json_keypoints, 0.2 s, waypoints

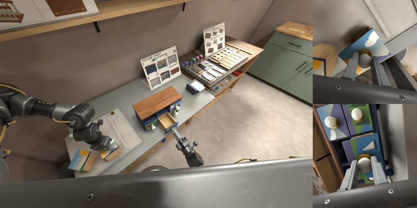R 395 -150 89, 90 43 1, 0 2 -100, 26. L 315 268 157, 0 0 -100, -27 -96 0, 26. Base. Camera 123 -6 796, 59 -5 -81, -8 -100 0
{"right": {"points": [286.4, -201.9, 88.1, 394.5, -150.4, 112.6, 394.8, -149.7, 66.4]}, "left": {"points": [315.9, 267.8, 277.3, 309.2, 245.3, 157.3, 321.7, 289.8, 157.2]}, "base": [0.0, 0.0, 0.000]}

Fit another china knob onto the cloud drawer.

{"right": {"points": [312.7, -189.8, 89.0, 420.0, -136.3, 100.5, 420.1, -136.0, 80.3]}, "left": {"points": [315.0, 266.7, 274.2, 308.7, 258.5, 154.2, 320.2, 274.9, 154.1]}}
